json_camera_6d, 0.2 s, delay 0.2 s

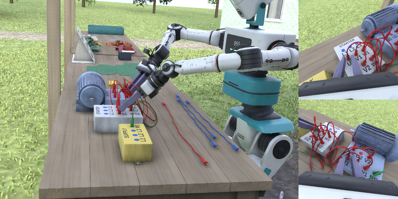R -97 -41 1674, -63 76 -19, -56 -27 79, 22. L -108 31 1428, -74 58 35, 23 -26 94, 23. Base. Camera 1369, 7 -96 -29
{"right": {"position": [-0.097, -0.041, 1.674], "rotation": [-0.545, -0.598, -0.588, -0.556, -0.268, 0.787], "gripper": 0.022}, "left": {"position": [-0.108, 0.031, 1.428], "rotation": [-0.631, -0.774, -0.060, 0.235, -0.265, 0.935], "gripper": 0.023}, "base": [0.000, 0.000, 0.000]}

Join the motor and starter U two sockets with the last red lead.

{"right": {"position": [-0.069, -0.079, 1.680], "rotation": [-0.549, -0.563, -0.617, -0.567, -0.291, 0.770], "gripper": 0.022}, "left": {"position": [-0.063, -0.015, 1.402], "rotation": [-0.664, -0.747, 0.008, 0.267, -0.227, 0.937], "gripper": 0.023}, "base": [0.000, 0.000, 0.000]}
